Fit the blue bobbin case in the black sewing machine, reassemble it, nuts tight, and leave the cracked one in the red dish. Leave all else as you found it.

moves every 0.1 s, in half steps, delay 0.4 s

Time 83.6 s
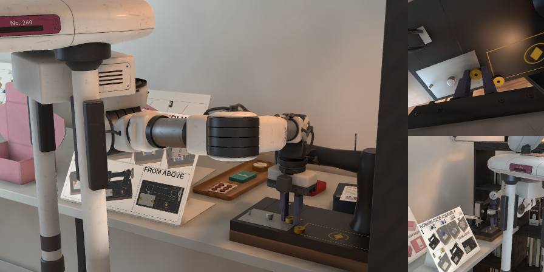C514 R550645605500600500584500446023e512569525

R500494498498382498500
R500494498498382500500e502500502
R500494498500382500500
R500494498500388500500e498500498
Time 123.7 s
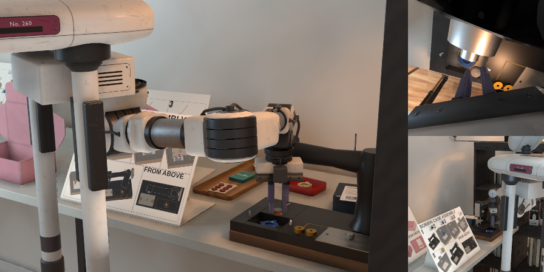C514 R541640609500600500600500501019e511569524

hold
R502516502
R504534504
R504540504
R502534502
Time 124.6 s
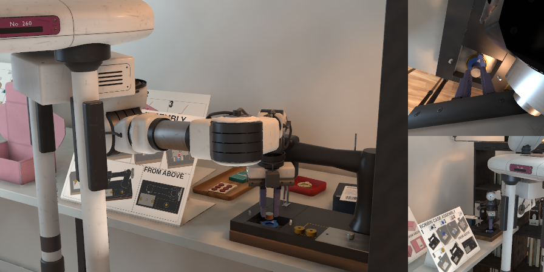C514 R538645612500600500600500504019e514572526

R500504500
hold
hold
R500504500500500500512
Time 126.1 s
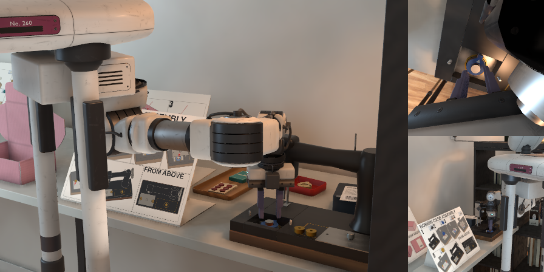C514 R538642611500600500600500504031e512570525

R592500438e491502491
R596500436e496504496
R596500436e502510500
R594500436e508510505
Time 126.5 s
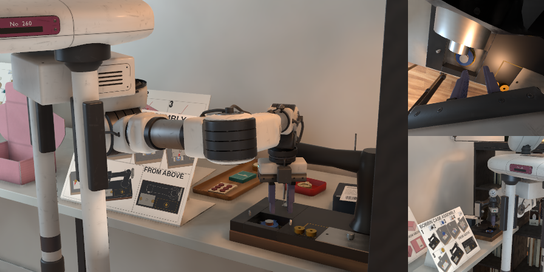C514 R546640605500600500600500504031e510570523

R588500441e511508509
R575500449e513506511
R554500465
R527500484
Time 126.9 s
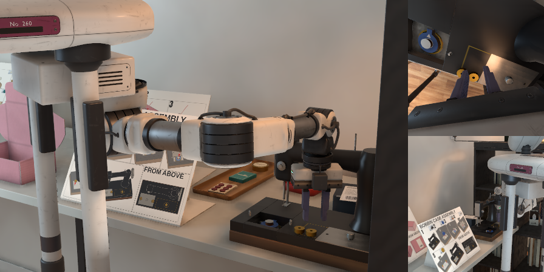C514 R565640593500600500600500504031e509572522

hold
hold
hold
R500514500
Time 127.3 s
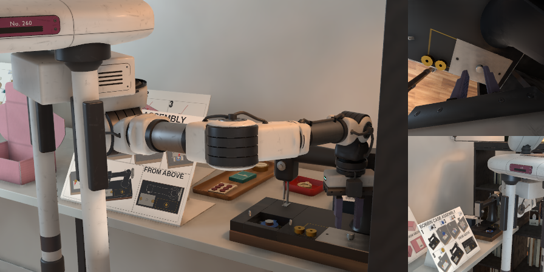C514 R580640582499600500600501504031e511573524

R500526500
R500534500
R502530500
R500520500
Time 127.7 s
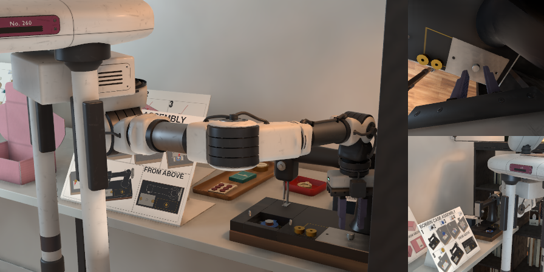C514 R581640582500600500600500504031e512573524

hold
hold
hold
R500500500500500500469
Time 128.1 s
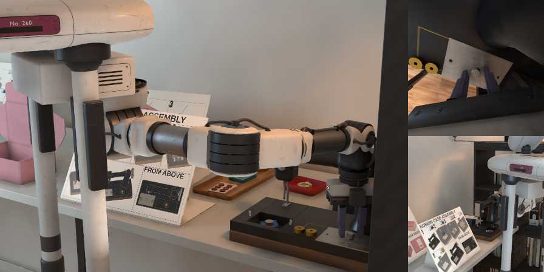C514 R581645582500600500600500504031e512577524

hold
hold
hold
hold
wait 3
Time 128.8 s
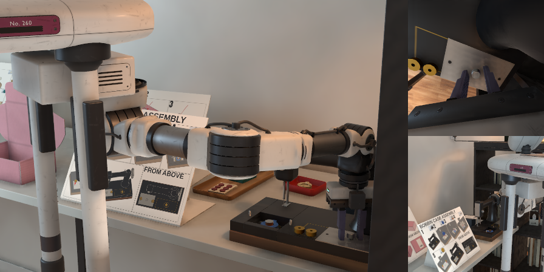C514 R581646582500600500600500504031e512577524

R498486502
R494464506e494474498
R473456518
R439470538
R416490557e485490487
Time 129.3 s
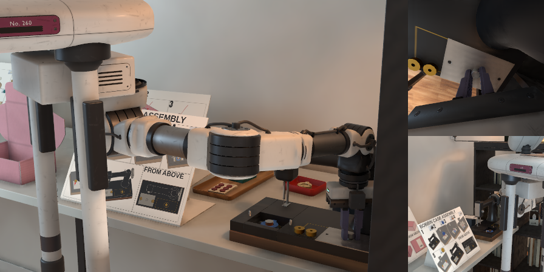C514 R581646582500600500600500504017e512577524

R408498562e489488491
R406498562e492488495
R404500562e496492498
R406500564e504492504
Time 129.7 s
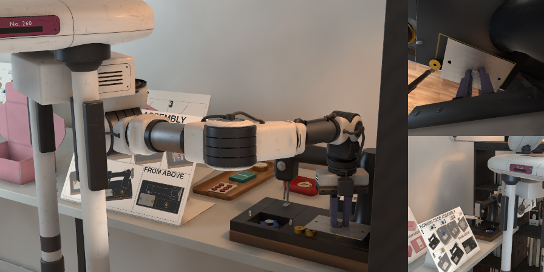C514 R573640587500600500600500504017e510573523

R408500564e511492511
R420502559e515494513
R439502552e521496519
R462504538
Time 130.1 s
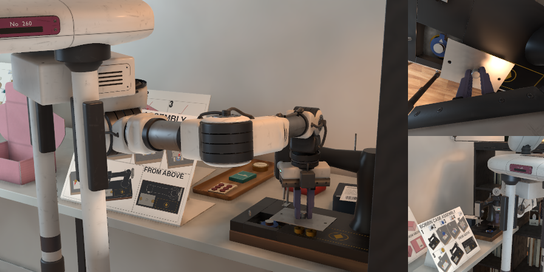C514 R551640601501600500600500504017e509570522

R483502519
R496500504
hold
hold
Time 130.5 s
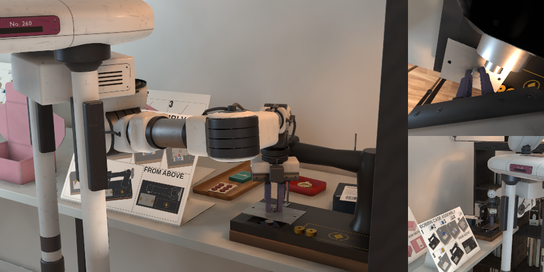C514 R539640611500600500600500504017e512570525

R502512502500502500500
R502524502
R500530502
R500526500
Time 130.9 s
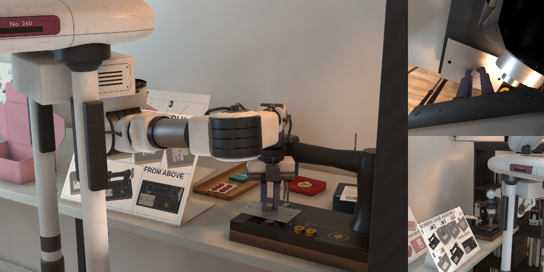C514 R538641612500600500600500504017e513570526

R500516500
hold
hold
R500504500500500500516
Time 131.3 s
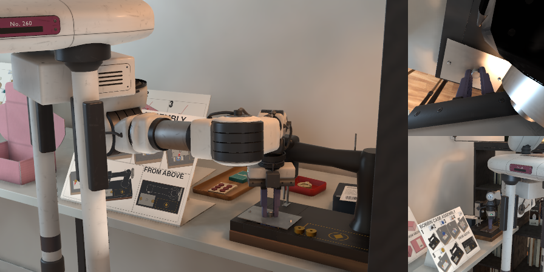C514 R538645612500600500600500503017e514572526

hold
hold
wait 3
R500488498500498500500
R502464496500496500500
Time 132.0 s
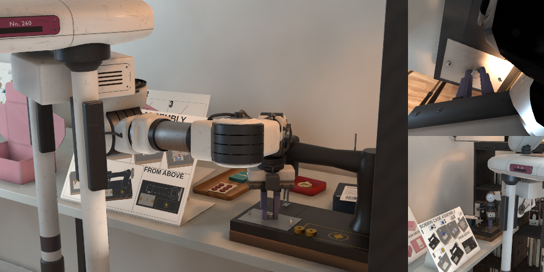C514 R538646612500600500600500503020e514573526

R511456479500476500500e481474487
R529470452500440500500e466488470
R544488433500412500503e458504461
R553498429500400500500e462512466
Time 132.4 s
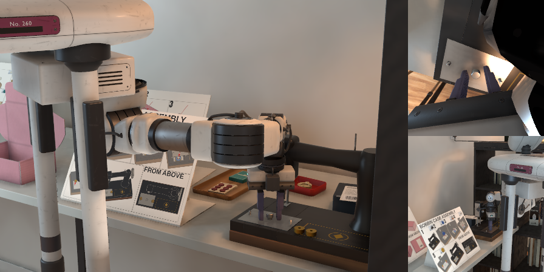C514 R538646612500600500600500504033e514573526

R552502435500404500500e471510476
R546502445500416500500
R533500460500440498500
R517500481498470498500
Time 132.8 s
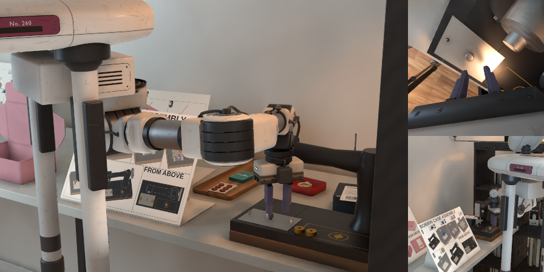C514 R543640604500600500592500538033e508571521

hold
hold
hold
R500514500
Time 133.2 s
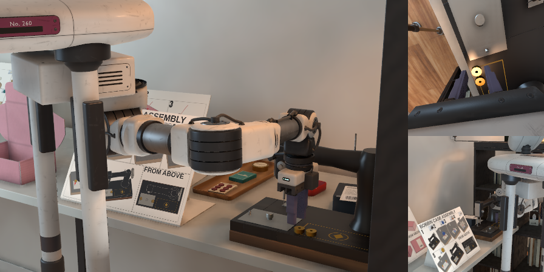C514 R552640593500600501557499582036e503573517

R502526498
R502534500
R502530500
R500520500
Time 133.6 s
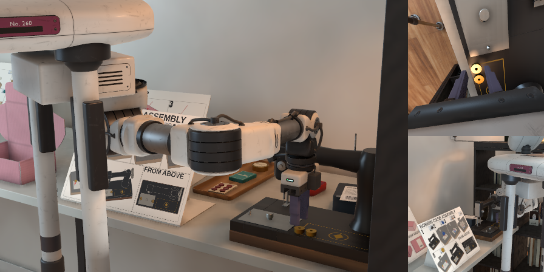C514 R553640592500600500553500585036e503573517

hold
hold
hold
R500500500500500500464
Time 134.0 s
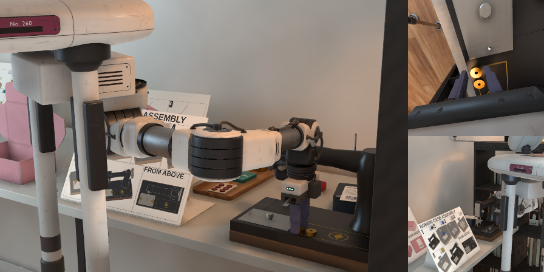C514 R553646592500600500553500584036e504576517

hold
hold
hold
hold
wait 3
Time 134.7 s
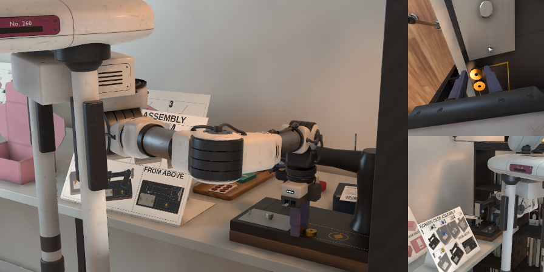C514 R553647592500600500554500584030e504577517

R500486500
R498462502e496474500
R479450515500494500500e498470502
R449460539500486502500e502476502
R424476557500480502500e511484511
R414488567500476500500e517486515
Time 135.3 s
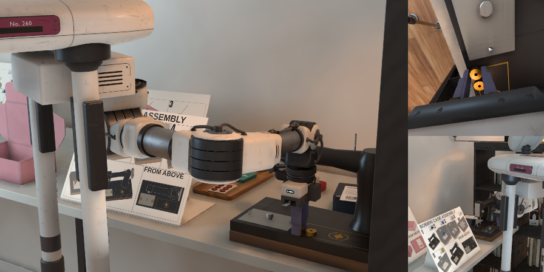C514 R553646592500600500554500584024e504577517

R413490573500474500500e529494522
R417494579502476502500e544496539
R431496578502478502500e549496543
R450498567500482500500e549496547
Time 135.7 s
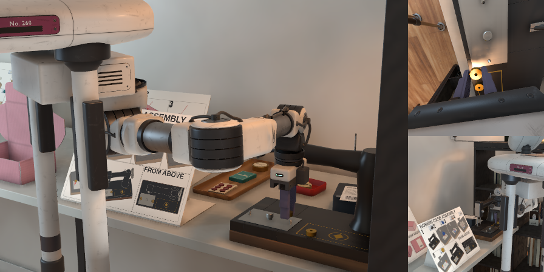C514 R545638599500600500547500588024e504572518

R469500546500488500500e536496538
R487500521e517500519
hold
hold
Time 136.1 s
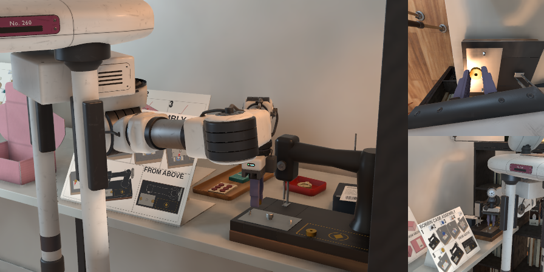C514 R528636614500600500531500595024e512570525

hold
R508516503
R514532503
R512536501
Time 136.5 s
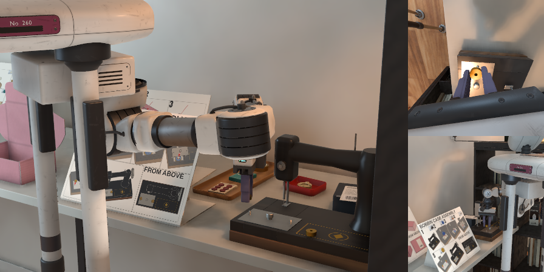C514 R524636620500600500526500597024e517570530

R506532498
R500526500
R500522500
hold
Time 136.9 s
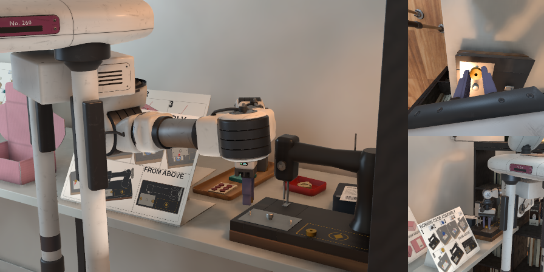C514 R525639620500600500526500597024e517572530

R500506500
hold
hold
R500506500500546500500e500496500
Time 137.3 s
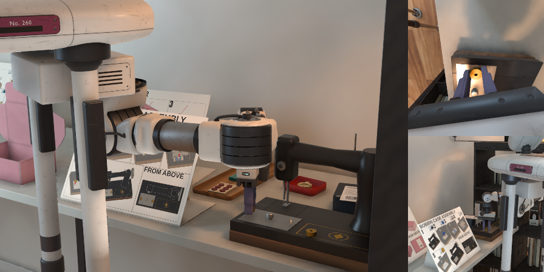C514 R526645620500600500526500597024e518575530

R500506500500592500500
R500506500500616500500
R500504500500618500500e500500498
R500504500502620500500
R500504500502620500500e498498498
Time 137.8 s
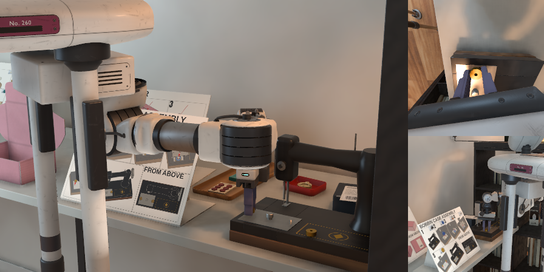C514 R526645620500600500535500594024e518574531

R500504500500620500500
R500504500500620500500
R500504500500620500500e500502498
R502504500502620500500
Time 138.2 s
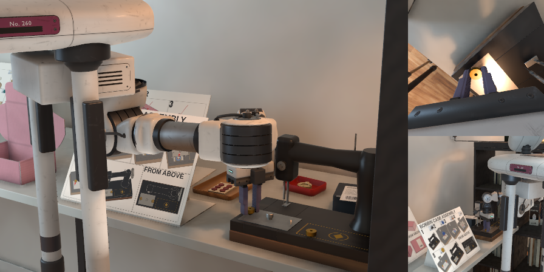C514 R526645620500600500596500529024e518574530

R502504500502620500500e498498498
R502504500500620500500
R502504500500620500500
R502504500500620500500e500500498
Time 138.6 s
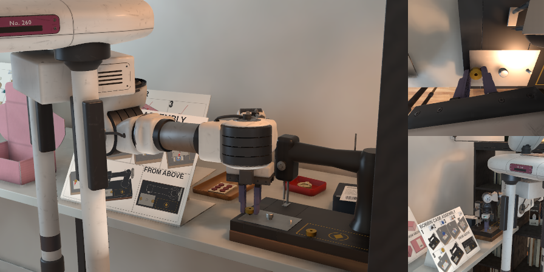C514 R526645620500600500591500458024e518575531

R502504500502620500500
R502504500500614500500
R502504500500574500500
R502504500500532500500
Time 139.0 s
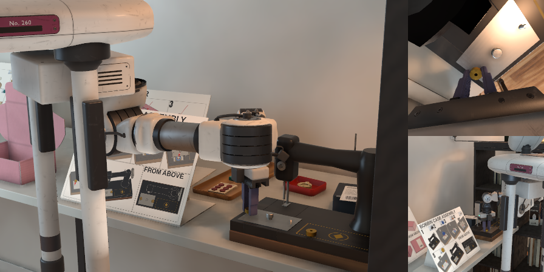C514 R526645620500600500530500405024e518575531

hold
hold
R502504500500500500510
R502504500500500500509
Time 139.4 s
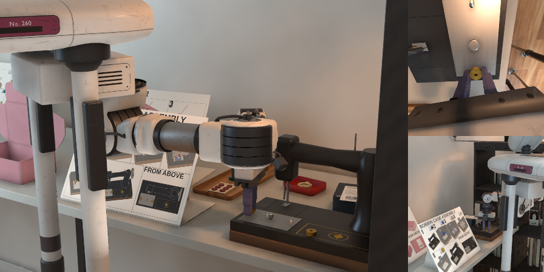C514 R526645620500600500460500408024e518575531

hold
hold
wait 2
R498498500500492500500
R498498500500454500500e500492502
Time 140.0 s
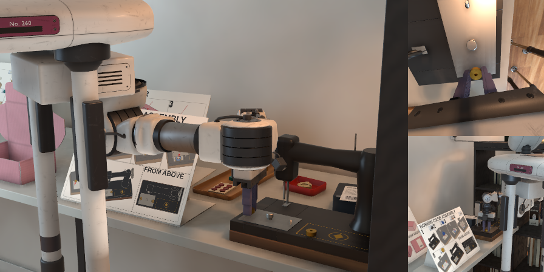C514 R526645620500600500457500410024e518575531

R500500500500412500500
R500500500500388500500e498494496
R500498500500382500500
R500498498500382500500
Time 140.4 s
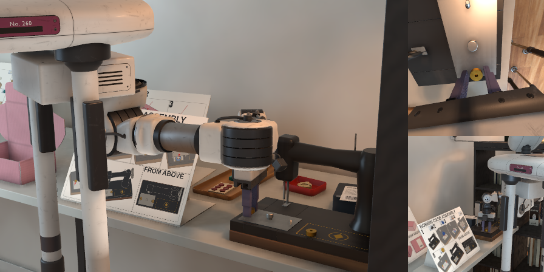C514 R526646620500600500459500409033e518575531

R500498500500382500500e498498496
R500500500500382500500
R500500500500380500500
R500500500500380500500e500500500
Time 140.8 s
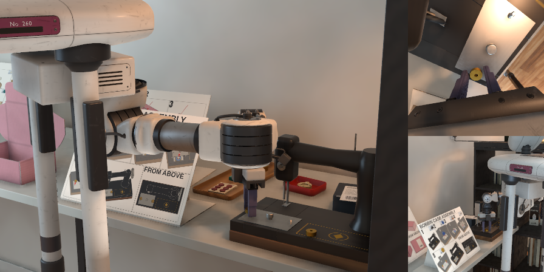C514 R526645620500600500527500404033e518574531

R500500500500382500500
R500500500498382498500e502494502
R500500500500382498500
R500500500500382500500e500496502
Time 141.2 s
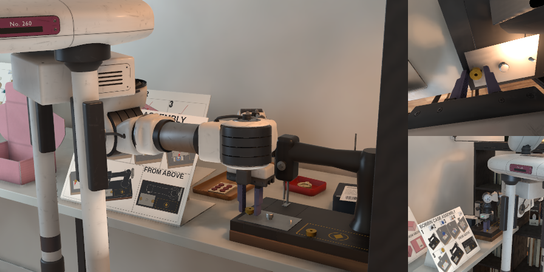C514 R526645620500600500589500455033e518575530

R500500500500382500500
R500500500498382500500
R500500500500388500468e500500500
R500500500500428500500
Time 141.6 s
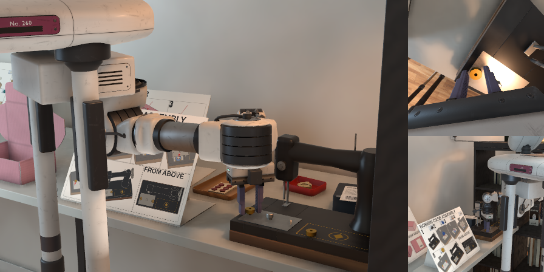C514 R526645620500600500593500536033e518575530

R500500498500470500500
hold
hold
hold
